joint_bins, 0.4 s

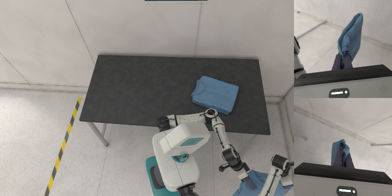R joints 109 35 -80 77 71 -114 -136, 581 -316 1151, 28 -37 -88, -24 -92 31, 8. L joints 98 -9 -69 91 66 -73 98, 412 -269 1147, 39 -64 -66, 20 76 -61, 8. Torso joints 347. Base. Camera -101 -352 2553, 6 51 -86, 96 -27 -9

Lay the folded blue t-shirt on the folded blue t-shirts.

128 128 128 128 128 128 128 9 128 128 128 128 128 128 128 0 128 149 128 128
